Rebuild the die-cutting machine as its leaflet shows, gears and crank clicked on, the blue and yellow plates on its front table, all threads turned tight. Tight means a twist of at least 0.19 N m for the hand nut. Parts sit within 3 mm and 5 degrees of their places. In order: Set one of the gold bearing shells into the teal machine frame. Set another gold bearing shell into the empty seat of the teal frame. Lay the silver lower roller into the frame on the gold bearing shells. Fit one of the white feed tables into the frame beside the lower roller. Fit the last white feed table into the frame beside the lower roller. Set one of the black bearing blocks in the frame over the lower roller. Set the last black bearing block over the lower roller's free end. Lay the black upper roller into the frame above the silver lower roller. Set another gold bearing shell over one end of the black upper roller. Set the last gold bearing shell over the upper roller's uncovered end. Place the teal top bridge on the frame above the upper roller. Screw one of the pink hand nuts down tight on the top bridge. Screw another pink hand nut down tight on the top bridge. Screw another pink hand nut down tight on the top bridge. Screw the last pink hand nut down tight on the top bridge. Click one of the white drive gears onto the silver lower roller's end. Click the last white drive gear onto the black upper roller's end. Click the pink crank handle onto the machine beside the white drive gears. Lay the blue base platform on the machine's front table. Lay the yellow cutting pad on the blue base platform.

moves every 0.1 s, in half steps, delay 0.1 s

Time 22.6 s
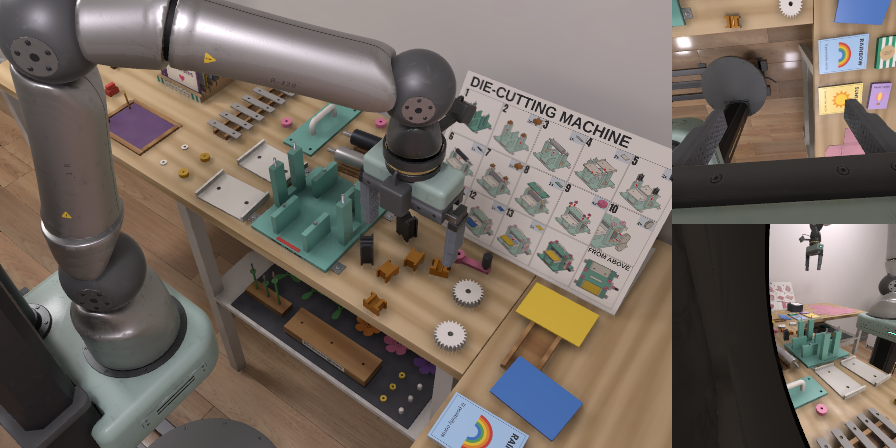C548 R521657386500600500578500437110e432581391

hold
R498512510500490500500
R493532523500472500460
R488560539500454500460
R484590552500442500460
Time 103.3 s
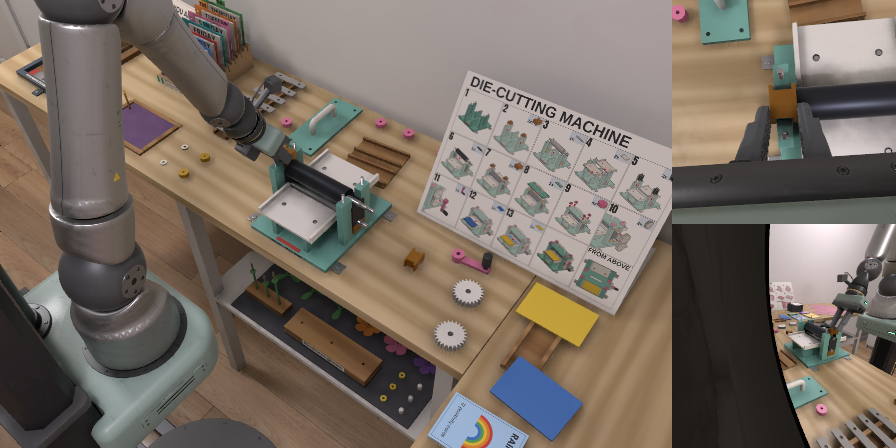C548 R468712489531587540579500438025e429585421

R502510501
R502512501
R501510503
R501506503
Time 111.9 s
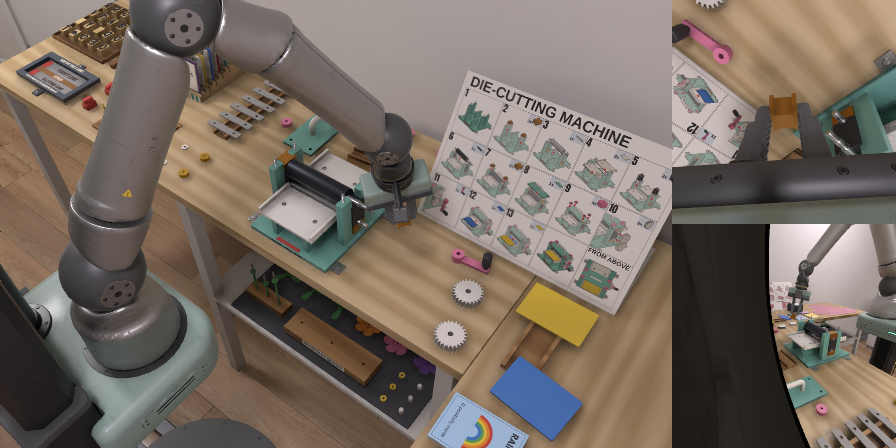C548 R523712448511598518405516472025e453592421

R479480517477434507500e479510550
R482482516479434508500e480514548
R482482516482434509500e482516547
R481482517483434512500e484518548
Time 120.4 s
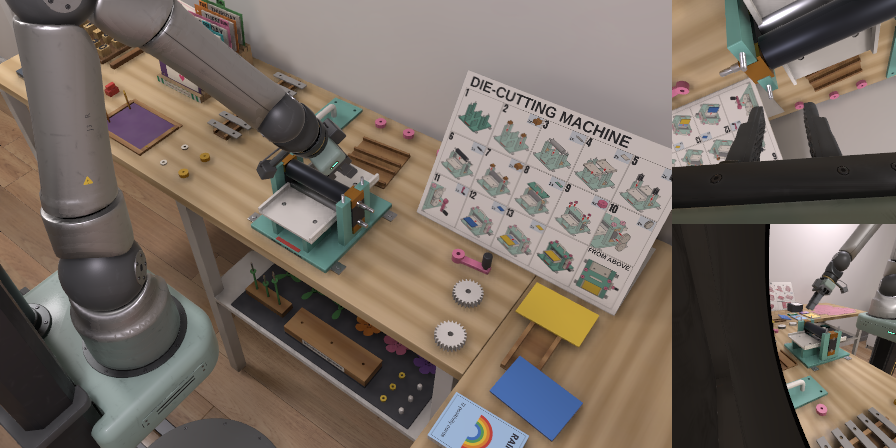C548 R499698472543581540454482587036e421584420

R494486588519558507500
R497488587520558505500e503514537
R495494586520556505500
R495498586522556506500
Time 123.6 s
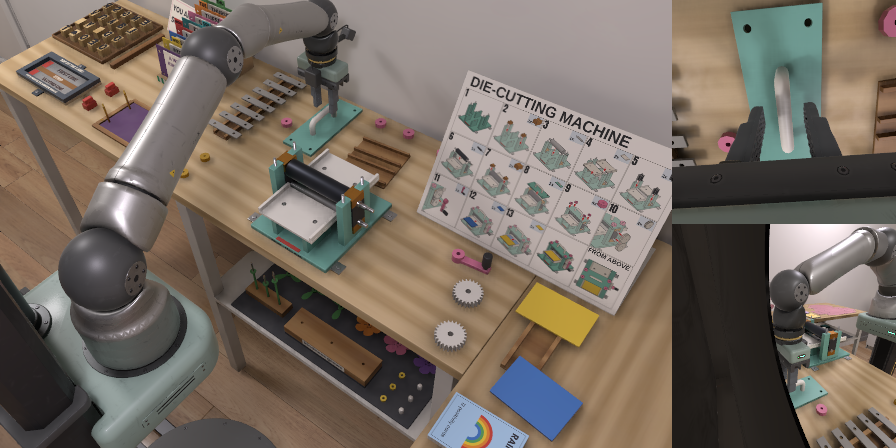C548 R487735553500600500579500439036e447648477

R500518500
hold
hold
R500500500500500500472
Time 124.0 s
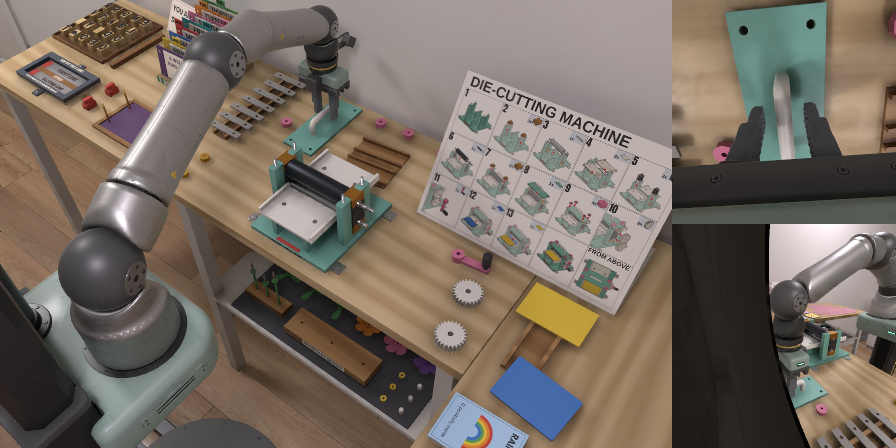C548 R487737553500600500579500439036e448649477

hold
hold
hold
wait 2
R500472496500496500500
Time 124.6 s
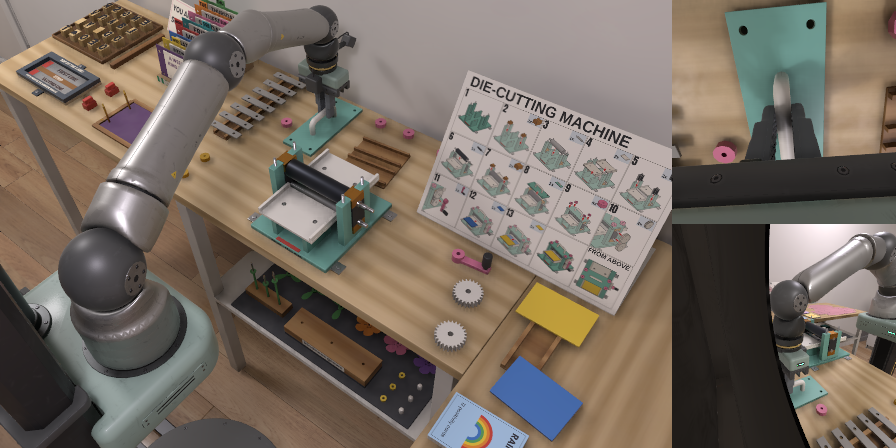C548 R487737553500600500579500439013e448649477

R500440487500488500500
R499410464500472500500
R497398441500458500500
R496390428500450500500
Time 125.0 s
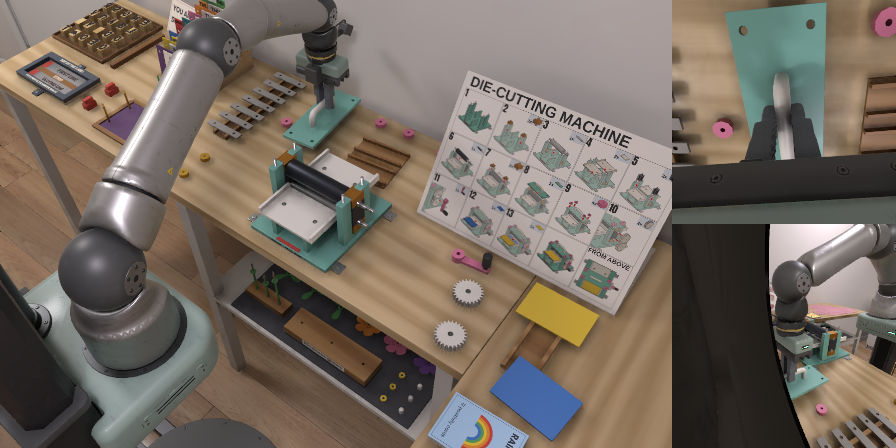C548 R487724547500600500588500452013e446631470

R495390422500448500500
R495392420500448500500
R496392419498448499500e483410423
R494394418497446501500e481420423
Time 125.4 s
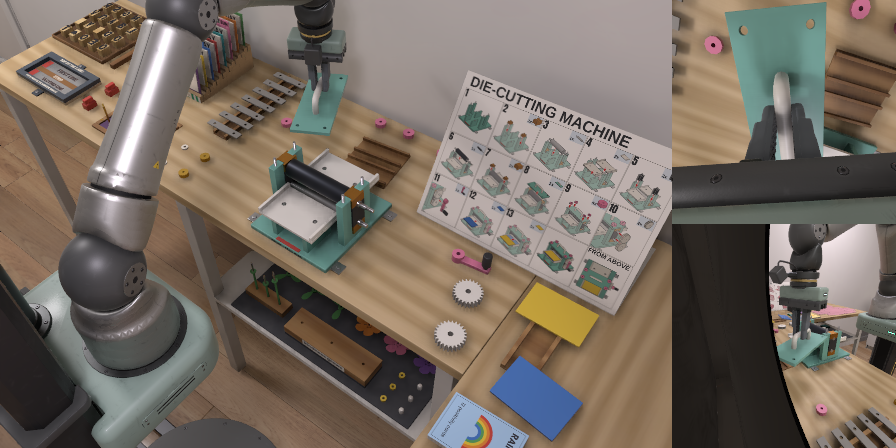C548 R486700530500600501600500490013e443608453

R495396416497444501500
R496398414500446500500
R495400412500446500500
R494402409499446502500
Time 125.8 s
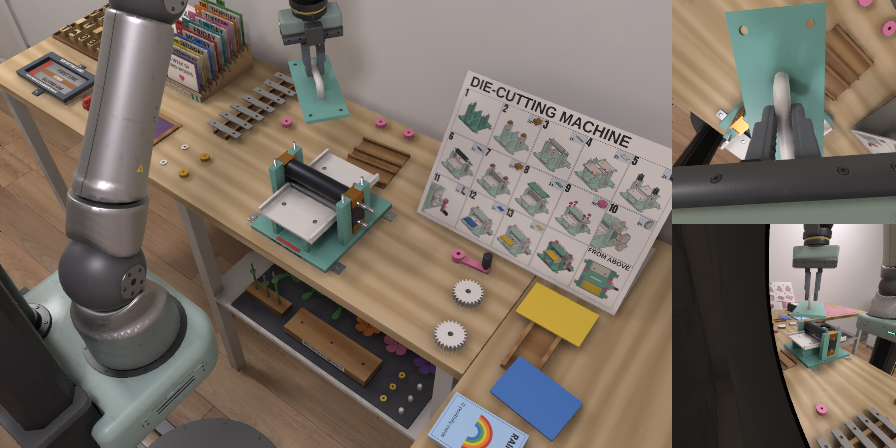C548 R485677511500600501595499532013e439593434

R494406404497446501500
R495416398498446499500
R494438395500450500500
R495504416500462500500
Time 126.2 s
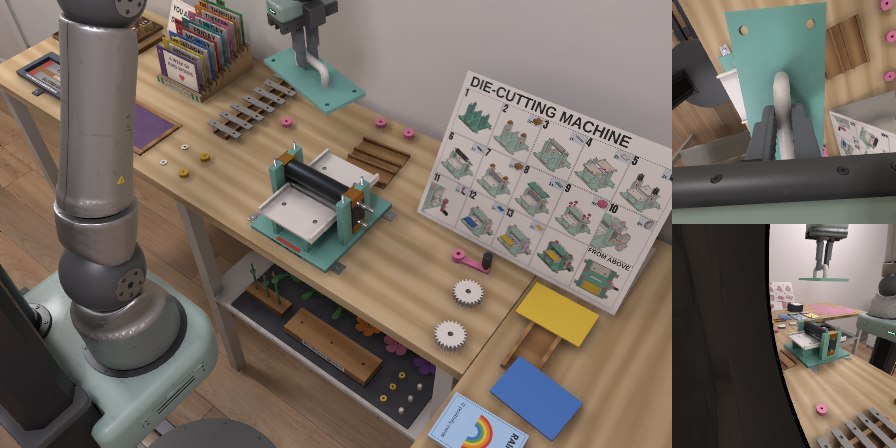C548 R484659489500600500574499567013e431583414

R498572448497476501500
R499612478497488501500
R500622491
R499618497
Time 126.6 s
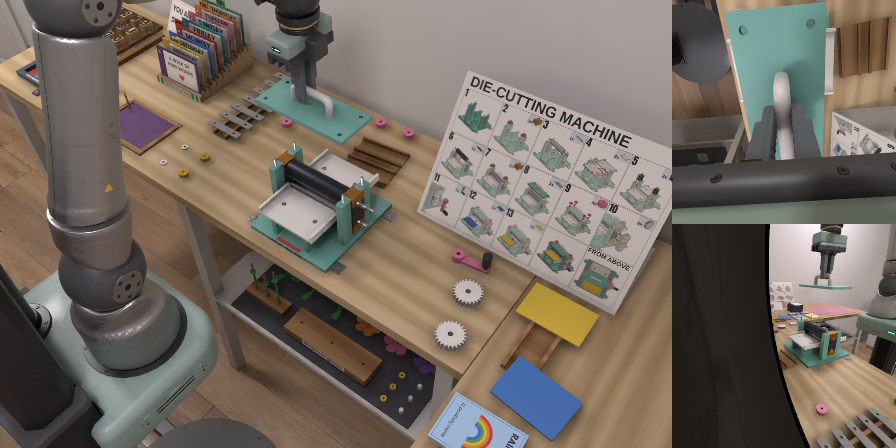C548 R483676479500600500562500578013e433584414

R500608500
R500582500
R500556500
R500526500
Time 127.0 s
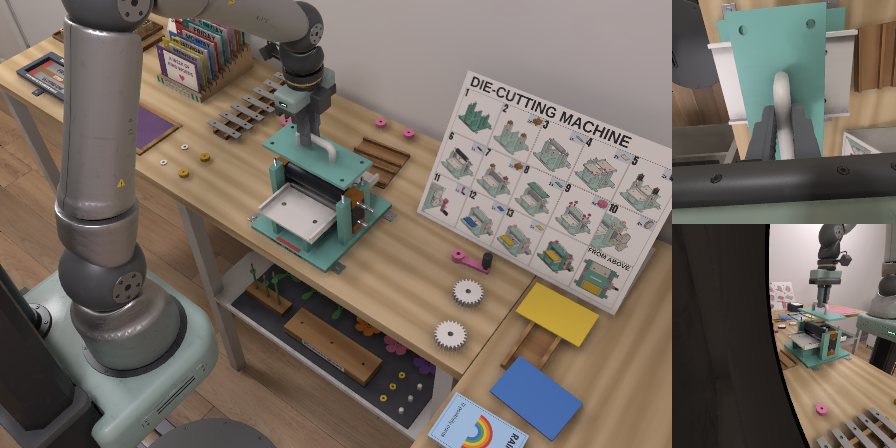C548 R483697479500600500563500578013e438587421

R500506500
hold
hold
hold
R500500500
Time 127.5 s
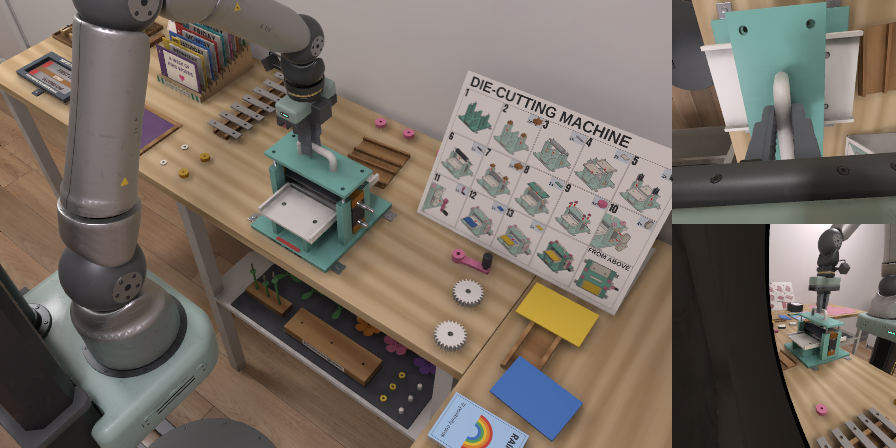C548 R483700479500600500563500578013e439587422

R500504500
R498506499500498500500
R498508499
R500510500
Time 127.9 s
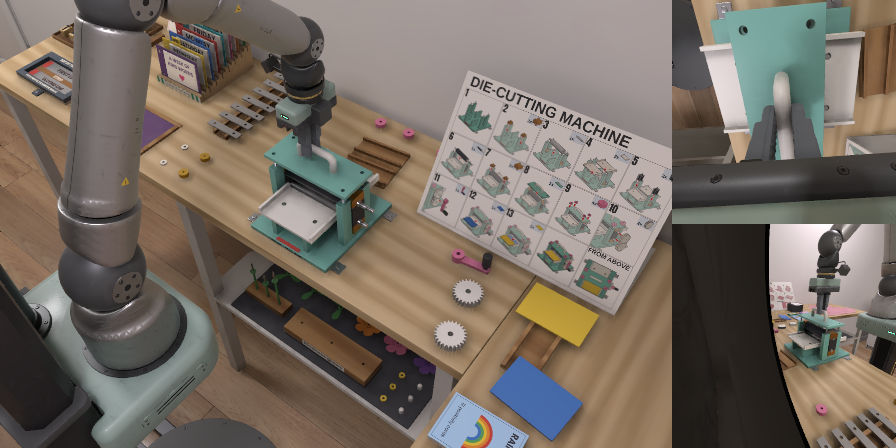C548 R483701479500600500562500578013e439588422

R500510500
R500508500
R500508500
R500508500
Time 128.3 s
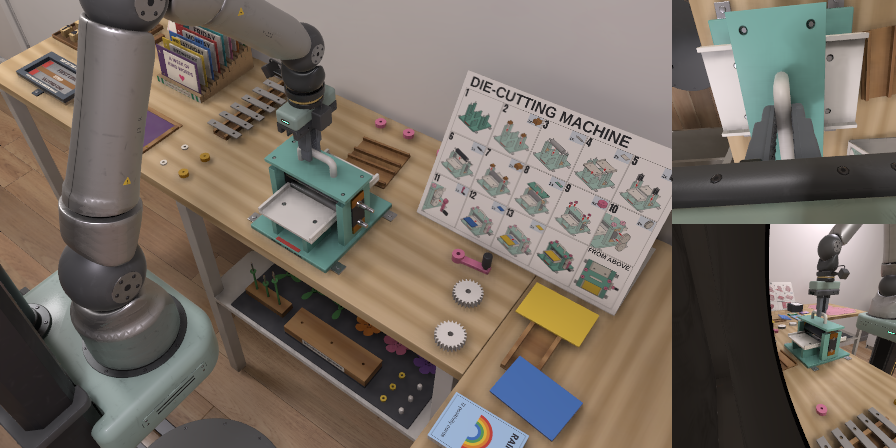C548 R483704479500600500562500578013e440588424

R500508500
R500510500
R500510500
hold
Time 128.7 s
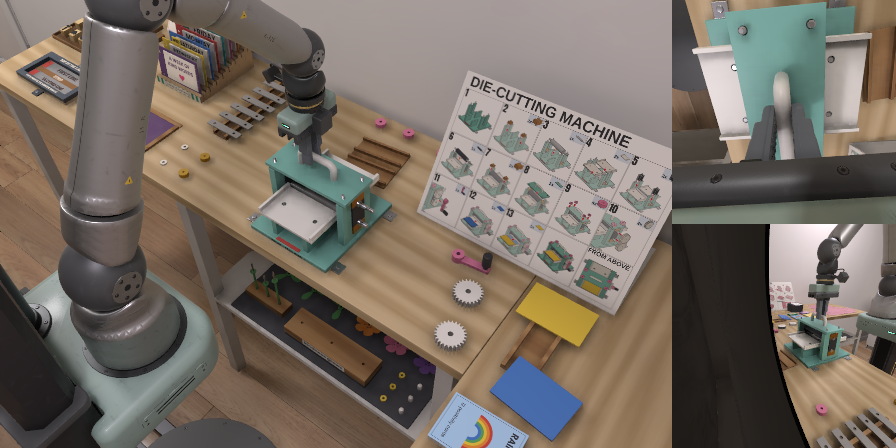C548 R483707479500600500562500578013e441589425

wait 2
R497498501
R494498504
hold
R496500503500500500517
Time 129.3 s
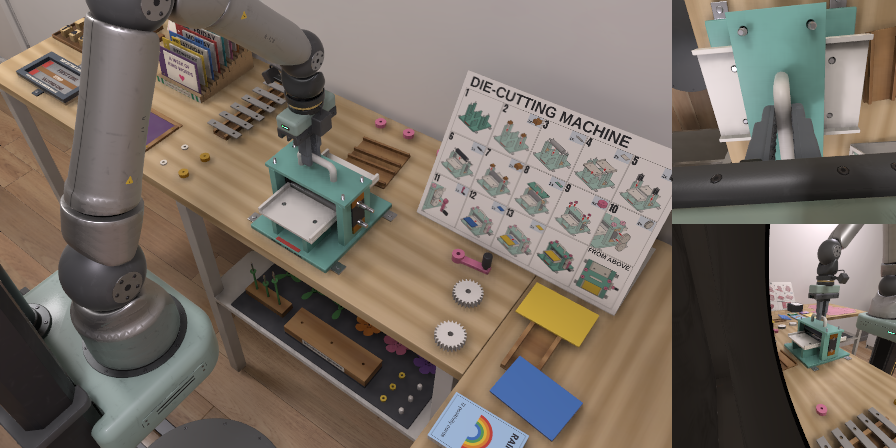C548 R483707479500600500562500578013e441589425

hold
hold
hold
hold
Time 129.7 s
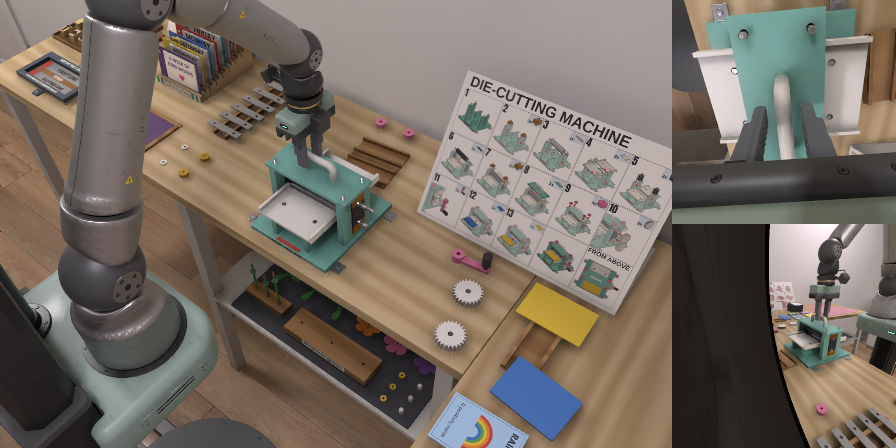C548 R482707480500600500562500578030e441589425

hold
R500472500
R499448506500498500511
R488454539500488500500
R480476579500476500500
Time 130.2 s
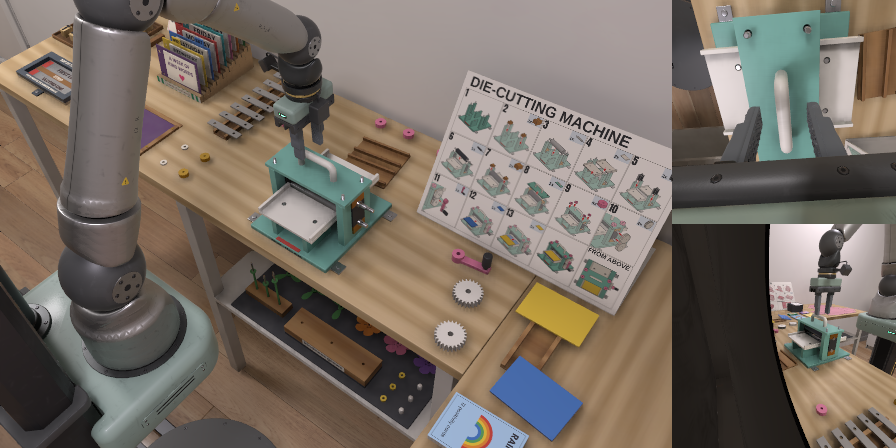C548 R481698483500600500559500581041e439588423

R473506604500472500500
R469528613500470500500e514542577
R469542618500468500500
R469548618500468500500
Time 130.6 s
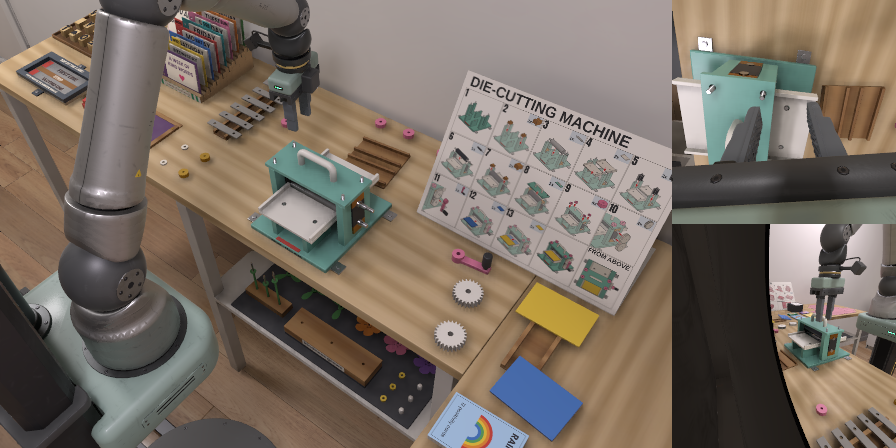C548 R475703508500600499539501592041e442597439

R471552613502468501500
R470556612502468501500
R470560610501468498500
R473566609503470499500
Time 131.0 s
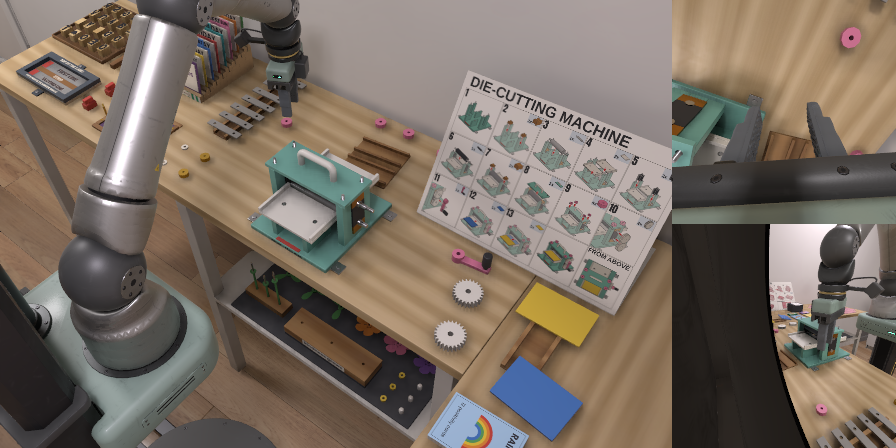C548 R468715533500600499515501599041e445613458

R475572601502472501500
R479576587502474501500
R484570559503484499500
R494558528
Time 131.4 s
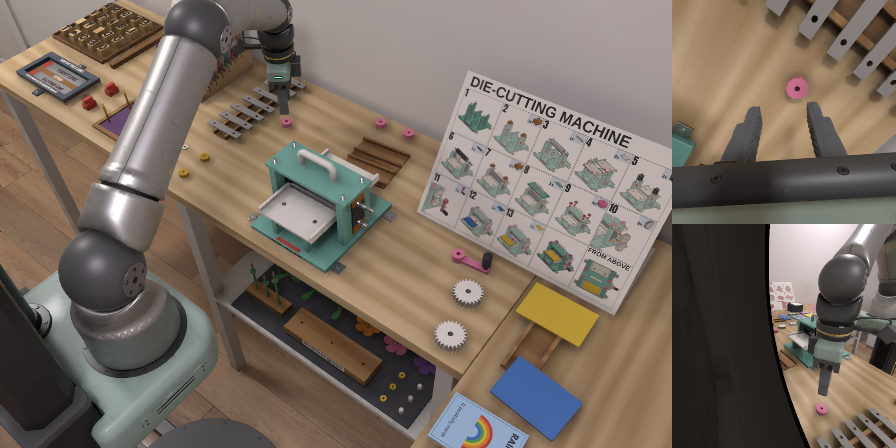C548 R463731551500600499497501600041e445634472

R500532509
R501510503500500500500
hold
hold
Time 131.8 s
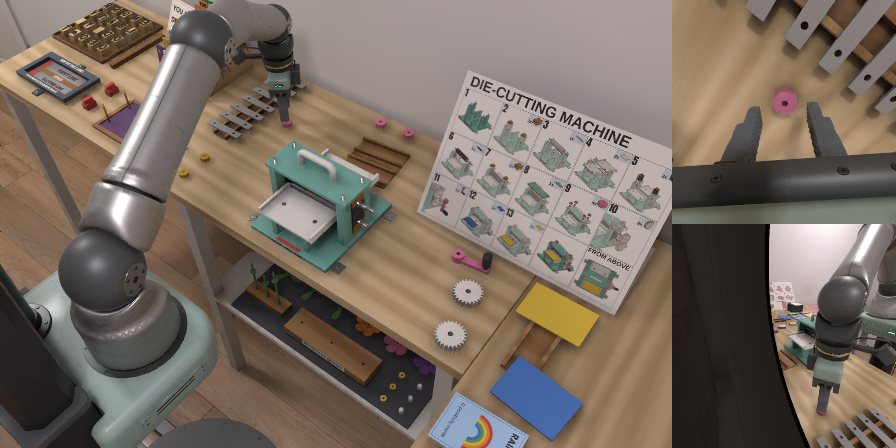C548 R463735553500600500497500600041e445637473

R502520501
R504538502502500501500
R502542501
R501532498
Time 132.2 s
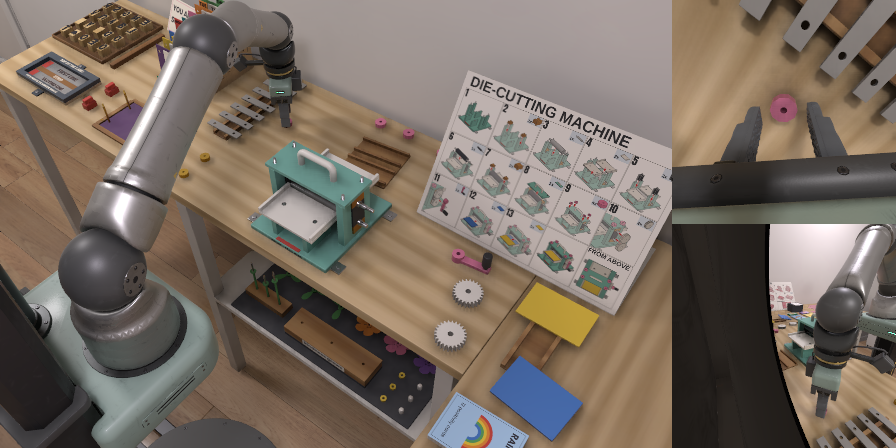C548 R464742553500600500497500600041e446641474

R500518500
hold
hold
R500500500500500500476
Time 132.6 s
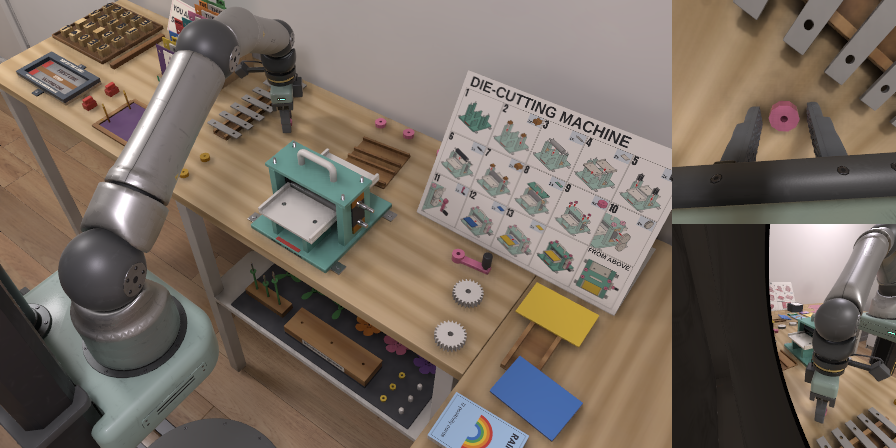C548 R464744553500600500497500600041e447642475

R500500500
hold
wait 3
R502474492500494500500
R503446479500486500500
